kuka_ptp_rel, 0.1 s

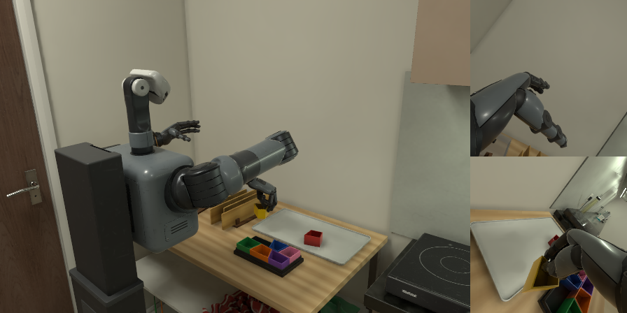R joints 96 27 -103 95 74 -94 150, 575 -24 120, 3 -4 -100, 48 -87 5, 0, tips 17 41 123, 24 55 124, 6 52 124, -13 42 57. L joints -1 22 35 132 81 -54 42, 521 341 388, 49 -87 -8, -84 -44 -32, 96, tips 17 13 122, 29 -106 123, 6 -107 125, -18 -107 121. Torso joints 659. Base. Camera -517 -899 795, 69 66 -31, 68 -73 -3

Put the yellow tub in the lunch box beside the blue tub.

R: PTP_REL {A1 0.66, A2 1.84, A3 -0.92, A4 3.05, A5 -2.19, A6 1.85, A7 -1.89}
L: PTP_REL {A1 0.11, A2 0.11, A3 0.01, A4 0.01, A5 -0.09, A6 -0.03, A7 0.21}
SET_torso({t1 -1.1})
